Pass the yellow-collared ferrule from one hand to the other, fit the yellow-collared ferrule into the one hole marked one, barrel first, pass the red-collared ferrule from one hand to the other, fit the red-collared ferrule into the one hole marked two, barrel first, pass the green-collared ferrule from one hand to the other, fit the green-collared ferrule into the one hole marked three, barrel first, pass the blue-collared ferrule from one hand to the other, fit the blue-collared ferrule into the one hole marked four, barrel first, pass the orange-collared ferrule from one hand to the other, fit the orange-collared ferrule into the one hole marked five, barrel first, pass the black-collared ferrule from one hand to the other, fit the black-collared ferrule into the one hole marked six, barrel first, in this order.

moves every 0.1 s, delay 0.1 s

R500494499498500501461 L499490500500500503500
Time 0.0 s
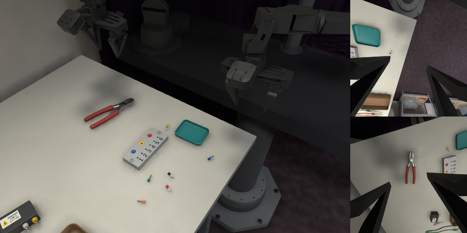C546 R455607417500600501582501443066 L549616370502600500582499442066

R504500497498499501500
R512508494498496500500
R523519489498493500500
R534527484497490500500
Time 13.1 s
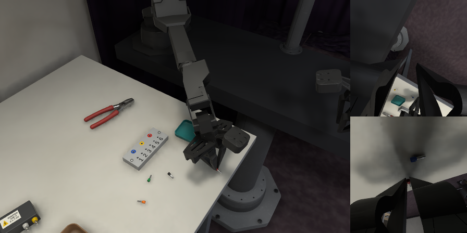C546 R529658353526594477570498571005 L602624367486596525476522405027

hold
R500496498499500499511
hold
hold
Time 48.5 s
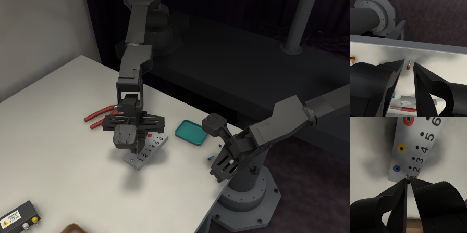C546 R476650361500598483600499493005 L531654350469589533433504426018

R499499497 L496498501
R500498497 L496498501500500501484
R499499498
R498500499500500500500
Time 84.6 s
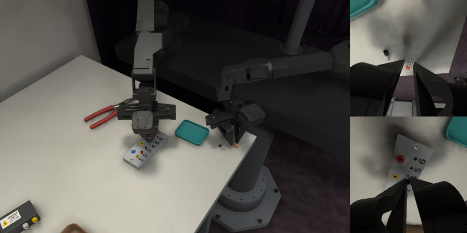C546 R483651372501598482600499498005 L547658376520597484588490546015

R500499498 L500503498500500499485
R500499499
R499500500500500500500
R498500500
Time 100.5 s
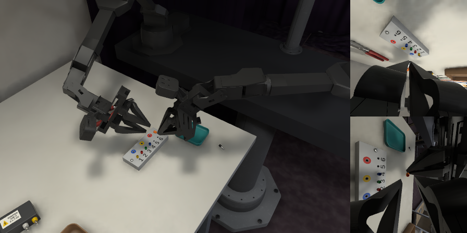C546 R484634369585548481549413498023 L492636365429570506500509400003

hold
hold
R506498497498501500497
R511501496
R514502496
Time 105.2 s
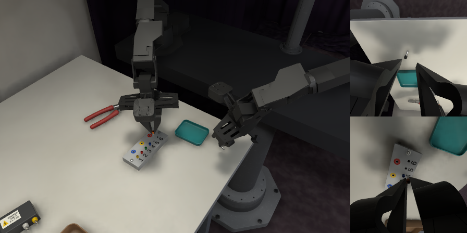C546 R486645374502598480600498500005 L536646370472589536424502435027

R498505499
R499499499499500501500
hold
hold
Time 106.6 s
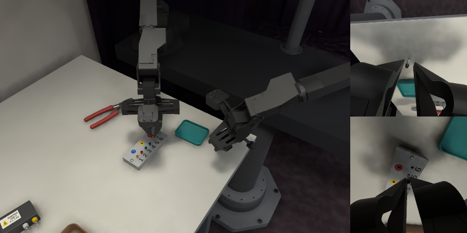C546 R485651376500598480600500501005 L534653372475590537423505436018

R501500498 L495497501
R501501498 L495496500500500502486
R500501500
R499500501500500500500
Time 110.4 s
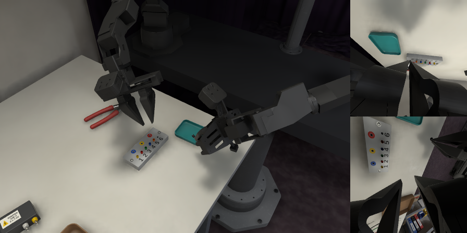C546 R485623363537582457589455492023 L512632360433558547440494421003

L465471476515491520500
L467471477515492520500
L467471479515493520500
L467470481515494519500
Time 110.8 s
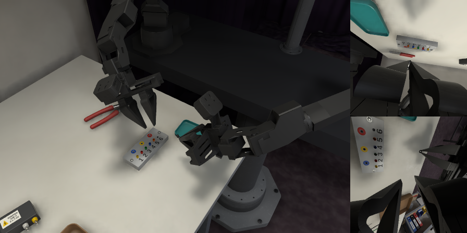C546 R486624361539581456588453492023 L502627353420536548448496415003

L469470488513496516500
L472473497509498511500
L479477503
L487481506
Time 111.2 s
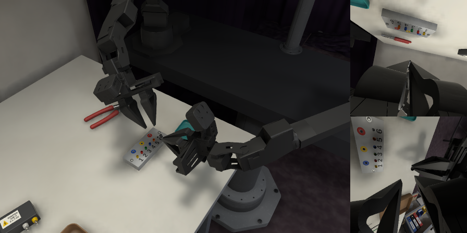C546 R486623361539581456588453492023 L493623349414518547452501412003

hold
hold
hold
hold
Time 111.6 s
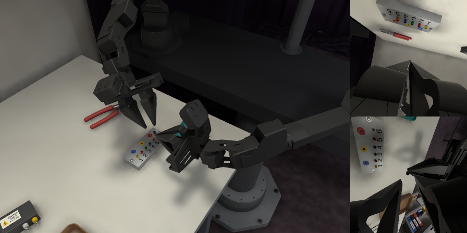C546 R486623361539581456588453492023 L491622351414517548451500413003

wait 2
R504498497497500500497
R506503498
R508506497
R508503495
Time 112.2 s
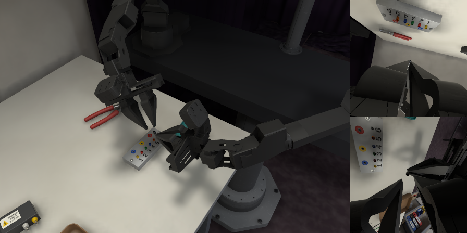C546 R487625361539581455588453492020 L491622351414517548451500413003

R506501494
R504498494
R502495494
hold
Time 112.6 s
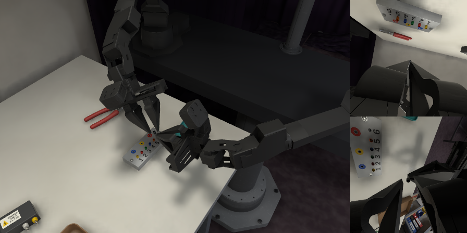C546 R489628361539581456588453492020 L491622351414517548451500413003

hold
R501490495497500500496
hold
hold
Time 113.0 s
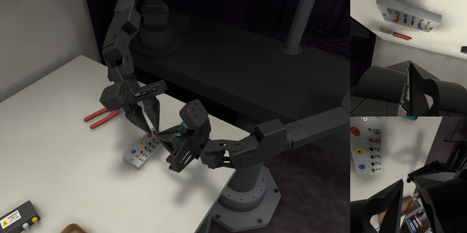C546 R489628361539581456588453492016 L491622351414517548451500413003

hold
hold
hold
R501490495497500500484
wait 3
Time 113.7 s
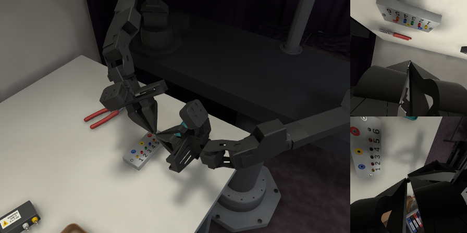C546 R489628361539581456588453492005 L491622351414517548452500413003

hold
hold
L498487500500500503513
hold
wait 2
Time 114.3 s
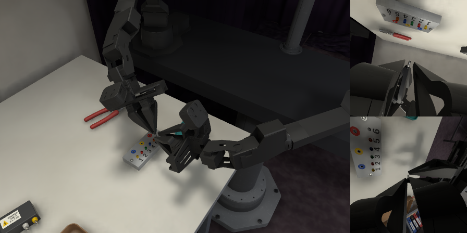C546 R489628361539581456588453492005 L491622351414517548452501413016

R499486500498500501500 L503480497
R496478507499499504500 L512470492499499505500
R495478515501498508500 L523463485498498505500
R497482521503496513500 L532450476
R499494524506494517500 L536447472498497507511
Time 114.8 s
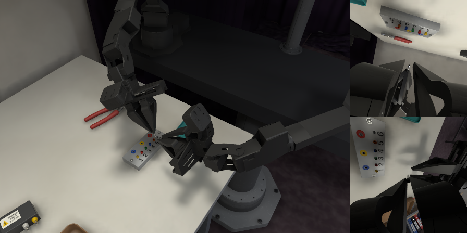C546 R487628363535584459590458491005 L495623350414518548452500412016

R502510524509492519500 L536453473
R503518524511491520500 L531459478
R502519523511491520500 L526462485
R501521523512491520500 L518465491
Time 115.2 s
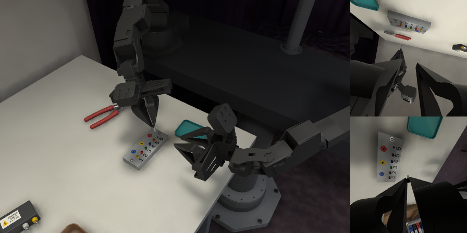C546 R487634371520594472597478495005 L506617341412517545454498411027

R501526522512492519500 L511468496499500505500
R501527518510493515500 L505470498
R501525511
R500519505502498505500
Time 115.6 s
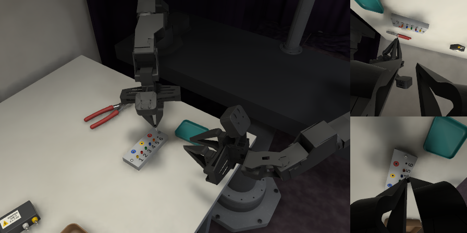C546 R488643378503599486600497501005 L509615340412517545454499411027

R498510500
hold
hold
hold
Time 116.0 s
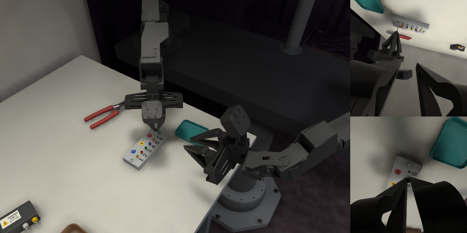C546 R487647379500599487600500502005 L509615340412517545454499411027

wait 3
R503500498
R504503498
R505505499
R504505499
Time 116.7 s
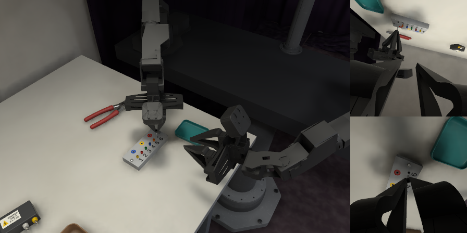C546 R488648379500599487600500502005 L509615340412517545454499411027

R502503499
R501502498
R500501498
R500500498
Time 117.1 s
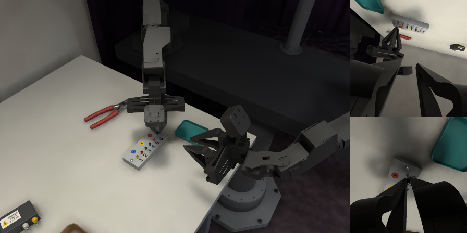C546 R488650379500599487600500502005 L509615340412517545454499411027

R501501498
R502502498499499500500
R502503499
R501504500500500500500
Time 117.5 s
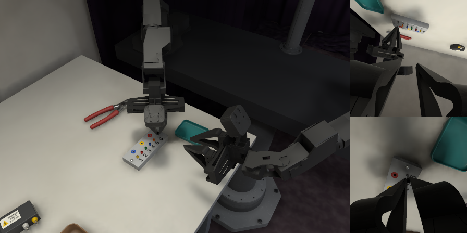C546 R488650379500599486600500503005 L509615340412517545454499411027

R500505501
R499502500
R500501498
R501501498
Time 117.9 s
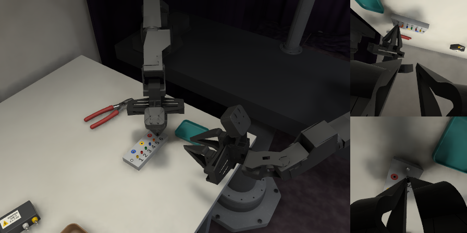C546 R488652379500599487600500502005 L509615340412517545454499411027

R502501498
R502500499
R502500499500500500500
R501500499
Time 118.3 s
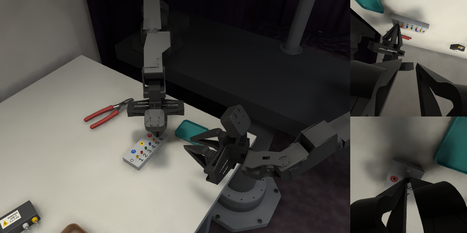C546 R488653379500599488600500502005 L509615340412517545454499411027

hold
hold
R501500499500500500510
R501500499500500500508
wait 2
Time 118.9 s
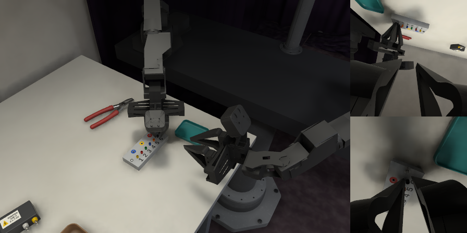C546 R488654379500599488600500502013 L509615340412517545454499411027

R500487497498500500500
R501468493496500500500
R501450496495500500500
R500433503
R500427512494499500527
